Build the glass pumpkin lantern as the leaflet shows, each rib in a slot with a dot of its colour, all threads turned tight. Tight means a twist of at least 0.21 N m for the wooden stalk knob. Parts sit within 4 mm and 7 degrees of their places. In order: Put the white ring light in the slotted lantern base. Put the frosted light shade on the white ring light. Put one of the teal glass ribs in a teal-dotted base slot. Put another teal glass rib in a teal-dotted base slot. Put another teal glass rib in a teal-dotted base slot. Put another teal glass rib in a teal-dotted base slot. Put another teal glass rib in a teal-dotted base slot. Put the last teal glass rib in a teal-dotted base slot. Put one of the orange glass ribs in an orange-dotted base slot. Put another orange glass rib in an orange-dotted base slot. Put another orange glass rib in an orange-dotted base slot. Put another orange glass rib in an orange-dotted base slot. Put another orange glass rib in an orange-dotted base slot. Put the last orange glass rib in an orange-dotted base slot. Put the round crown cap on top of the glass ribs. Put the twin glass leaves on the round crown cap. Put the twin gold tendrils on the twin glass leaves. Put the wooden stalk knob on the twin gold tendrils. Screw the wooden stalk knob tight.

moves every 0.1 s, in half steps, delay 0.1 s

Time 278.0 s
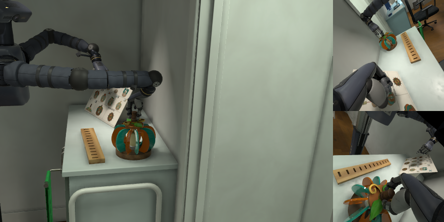C517 R467614607500600500428500569025t515526624i524566626m506565625r490541566l479540559e414565567 L403602719500600500440500580000t521456580i517452625m506457574r490460566l478461559e318539765

R500500498500508500500t502524493i498489496m500491496r500500497l500500498
R502502498500530500500t503530489i498485495m499488494
R500502500500554498500t503527490r500500497l501500497e482500421
R500502498500578498500t504530488i498485495m499485493r500500497
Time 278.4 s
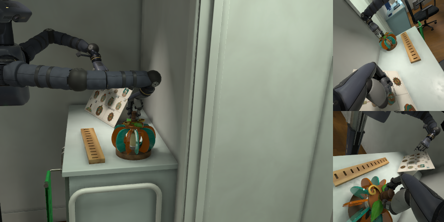C517 R467614607500600499441501581020t515529624i523564625m506565625r490541564l478540558e412565558 L403602719500600500440500580000t521456580i517452625m506457574r490460566l478461559e318540765

R502502498502596500500t504533486i498483494m500483492l501501498e457498388
R502504500502602500500t506536483i497481493m500481491r500500497l500500498
R500504500500602498500l500500498e452480416
R500504500500592498500r500500497l500500498e459470438
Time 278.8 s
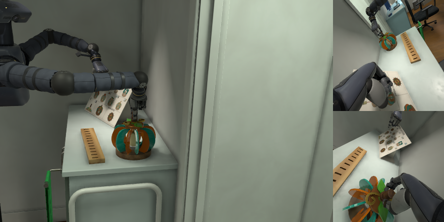C517 R467614607500600499508501600020t513529624i524563625m507565625r490541560l479540555e402563536 L403602719500600500440500580000t521456580i517452625m506457574r490460566l478461559e318540765

R500504500502580500500l500501498
R502504500502576500500e479470475
R502504500500574500500i498483493r500501498l500501498
R502506500498572500500t509535484i498483494
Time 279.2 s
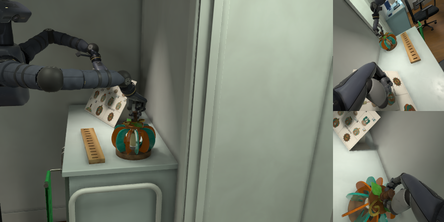C517 R466614607500600500565500576020t512530623i523563625m508565625r490541558l478541553e398556530 L403602719500600500440500580000t521456580i517452625m506457574r490460566l478461559e318540765

R502506500498574500500t510534485i498484494m498481491e506494510
R502506500498580500500t510533486r499501499e513508515
R502506500500584500500t510532486i497485495m497482491
R502506500500576500500t510531487i497486495r500501499
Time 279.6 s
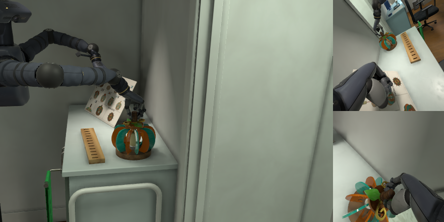C517 R467614607501600500596499528019t512530623i524563625m508565625r490542556l478542551e400556533 L403602719500600500440500580000t521456580i517452625m506457574r490460566l478461559e318540765

R502506500498564502500r500501499
R502506498498556502500t510531487m500483492
R502508498498554502500t511533485i498484494e524492543
R502508498498554502500e524490547
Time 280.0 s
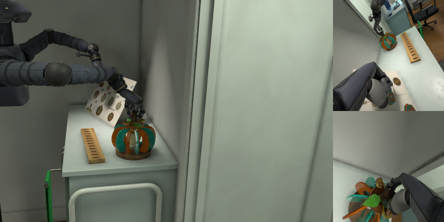C517 R467614607501600501598499481020t512529623i523563625m506565625r490543556l478542551e405555541 L403602719500600500440500580000t521456580i517452625m506457574r490460566l478461559e318540765

R502508500498554502500m499482491
R502508500498554502500
R502508500498554502500
R502510500498556502500e521494555
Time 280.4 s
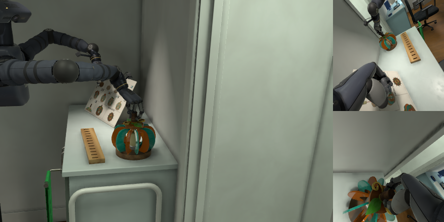C517 R467614607501600501583499444019t512530623i524563625m507566625r490543556l478542551e409554551 L403602719500600500440500580000t521456580i517452625m506457574r490460566l478461559e318540765

R502510498498556502500e519494555
R500510498498554502500t514534485m498480491e516506549
R500510498500554504500e514510545
R502510498500554504500e512510545
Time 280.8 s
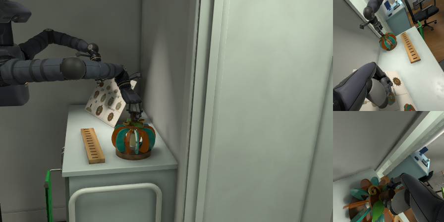C517 R467614607501600500554499416018t511530623i525563625m505564625r490543556l478542551e412554561 L403602719500600500440500580000t521456580i517452625m506457574r490460566l478461559e318540765

R502510500498556502500t515533485i496483494m501484492e513508553
R502512500498556502500e509496554
R500512498500554502500t515532486i496484494e507486552
R500512498500552502500e504490548
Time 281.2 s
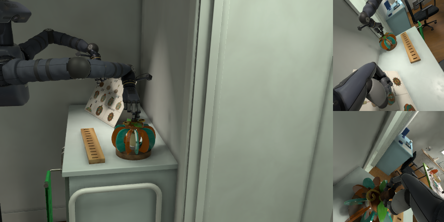C517 R467614607501600500517499401018t511530623i525562625m504565625r490543556l478542551e414552571 L403602719500600500440500580000t521456580i517452625m506457574r490460566l478461559e317540765

R500512498500546504500e504500544
R500512498500530504500e501502528
Rt517532486
R500512500500504502500
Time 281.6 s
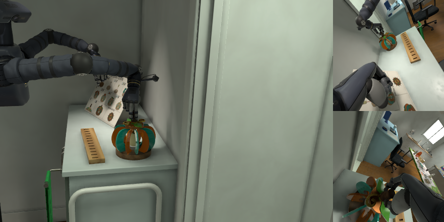C517 R467614607501600499491500400018t510531623i525562625m505565625r490543556l478542551e414551577 L403602719500600500440500580000t521456580i517452625m506457574r490460566l478461559e318540765

Rt519532485
Rt515526490i497487495m500486494
R500510498500496502500t506510497i498495498m500495498
R500506498500490502500t500499500i500501500m500501500
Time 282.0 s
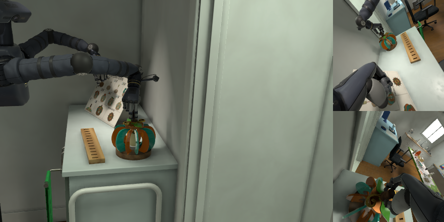C517 R467614607501600499492499400018t510530623i526563624m505565625r490543556l478542551e414551576 L403602719500600500440500580000t521456580i517452625m506457574r490460566l478461559e318540765

R500504498500488502500t500498500i500502500m500502500
R500500500500488502500t500497500i500503500m500504500
R500490500500490502500t501497500i500504500m500504500
R500476500500492502500t503490501i499510501m500509501r500498503l500499503
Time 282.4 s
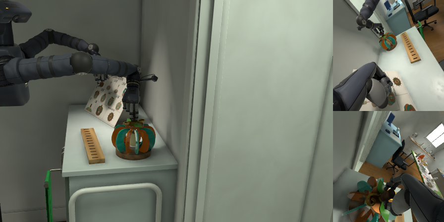C517 R467614607501600499501499400025t509527623i525566624m505568624r490543556l478542551e414550575 L403602719500600500440500580000t521456580i517452625m506457574r490460566l478461559e318540765

R498446500t504491501m501506501r500498506
R498414500t504494501r500499505l501498506e486444503
R498394500i499502500m501501500r500500503e480430509
R498388502500500500500r500500502l500500503e479434513
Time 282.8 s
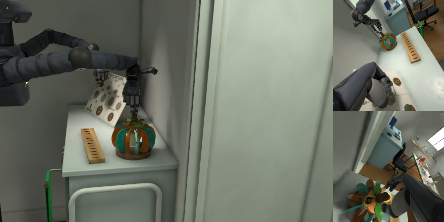C517 R467600607500600500504500400041t514518624i525575625m506574625r490541561l478540556e411539575 L403602719500600500440500580000t521456580i517452625m506457574r490460566l478461559e318540765

R498410502r500500502l500500502e481446515
R500438500r500500502l500500502e485462513
R502470498r500500502
R502492500t501500500r500500502
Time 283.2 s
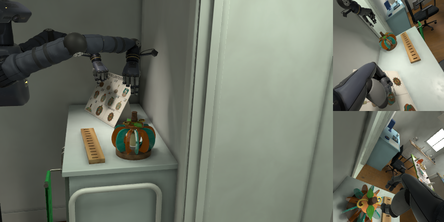C517 R466582607500600500504500400042t514518624i524575625m506575625r490541564l478539559e408531577 L403602719500600500440500580000t521456580i517452625m506457574r490460566l478461559e318540765

hold
hold
Rr500499501
hold
R498500498
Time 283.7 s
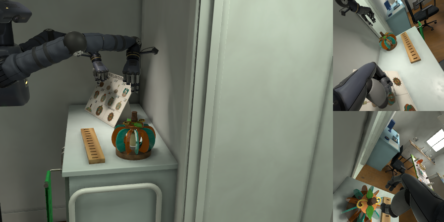C517 R467582607500600500504500400042t515518624i524575625m506575625r490540566l478539559e408531577 L403602719500600500440500580000t521456580i517452625m506457574r490460566l478461559e318540765

hold
hold
hold
hold
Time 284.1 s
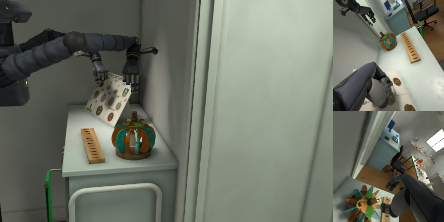C517 R467582607500600500504500400042t515518624i524575625m506575625r490540566l478539559e408531577 L403602719500600500440500580000t521456580i517452625m506457574r490460566l478461559e317540765

hold
hold
hold
hold
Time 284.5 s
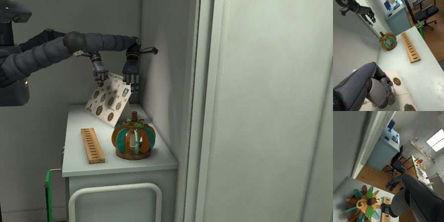C517 R467582607500600500504500400042t515518624i524575625m506575625r490540566l478539559e408531577 L403602719500600500440500580000t521456580i517452625m506457574r490460566l478461559e317540765

hold
hold
hold
hold
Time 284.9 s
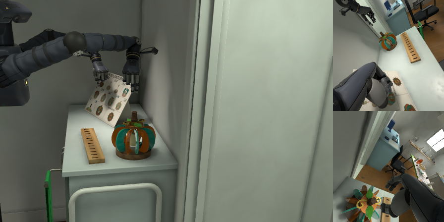C517 R467582607500600500504500400042t515518624i524575625m506575625r490540566l478539559e408531577 L403602719500600500440500580000t521456580i517452625m506457574r490460566l478461559e317540765

done
